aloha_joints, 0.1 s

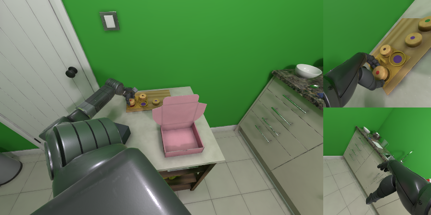R joints -6 27 19 138 30 -78 8, 390 -328 203, 34 0 -94, 94 0 34, 96, tips 15 -12 123, 21 106 124, 4 106 125, -13 107 122, -28 104 102. L joints -27 50 37 88 44 -57 19, 292 677 57, 0 0 -100, -77 -64 1, 42, tips 16 -17 125, 24 -74 126, 6 -73 125, -10 -41 61, -22 -40 55. Torso joints 378. Base. Head 49 46. Camera 42 63 651, 45 52 -72, 76 -65 0
[-0.469, 0.880, 0.645, 1.539, 0.772, -0.990, 0.326, 0.43, 0.016, -0.017, 0.125, 0.024, -0.074, 0.126, 0.006, -0.073, 0.125, -0.010, -0.041, 0.061, -0.022, -0.040, 0.055, -0.096, 0.467, 0.336, 2.411, 0.525, -1.362, 0.140, 1.00, 0.015, -0.012, 0.123, 0.021, 0.106, 0.124, 0.004, 0.106, 0.125, -0.013, 0.107, 0.122, -0.028, 0.104, 0.102, 0.378, 0.000, 0.000, 0.000, 0.862, 0.808]

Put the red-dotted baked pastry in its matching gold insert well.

[-0.465, 0.879, 0.638, 1.534, 0.769, -0.986, 0.327, 0.28, 0.016, -0.021, 0.124, 0.024, -0.072, 0.125, 0.006, -0.072, 0.125, -0.010, -0.041, 0.061, -0.021, -0.040, 0.055, -0.096, 0.467, 0.336, 2.411, 0.524, -1.362, 0.140, 1.00, 0.015, -0.012, 0.123, 0.021, 0.106, 0.124, 0.004, 0.106, 0.125, -0.013, 0.107, 0.122, -0.028, 0.104, 0.102, 0.378, 0.000, 0.000, 0.000, 0.862, 0.808]
